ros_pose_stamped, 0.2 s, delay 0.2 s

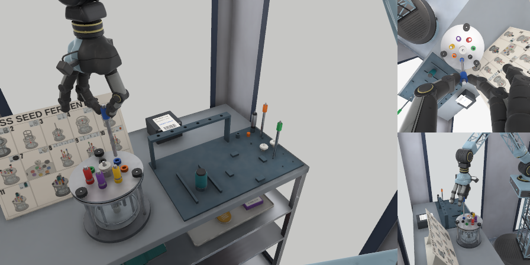R 615 427 355, 2 4 -100, 50 87 4, 12, tips 0 -19 175, 30 94 176, 0 17 177, -30 95 176. Camera 2 285 690, 81 -12 -58, -16 -99 -1
pose: {position: {x: 0.6154, y: 0.4269, z: 0.3549}, orientation: {x: 0.258, y: 0.966, z: 0.023, w: 0.002}}
gripper: {position: 0.0121}
thumb: {thumb_x: 0.0000, thumb_y: -0.0187, thumb_z: 0.1753}
index: {index_x: 0.0303, index_y: 0.0945, index_z: 0.1762}
middle: {middle_x: 0.0000, middle_y: 0.0167, middle_z: 0.1774}
ring: {ring_x: -0.0303, ring_y: 0.0947, ring_z: 0.1759}

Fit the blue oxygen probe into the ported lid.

pose: {position: {x: 0.6151, y: 0.4252, z: 0.3482}, orientation: {x: 0.258, y: 0.966, z: 0.027, w: 0.001}}
gripper: {position: 0.0000}
thumb: {thumb_x: 0.0000, thumb_y: -0.0057, thumb_z: 0.1699}
index: {index_x: 0.0303, index_y: 0.0943, index_z: 0.1763}
middle: {middle_x: 0.0000, middle_y: -0.0036, middle_z: 0.1683}
ring: {ring_x: -0.0303, ring_y: 0.0950, ring_z: 0.1760}
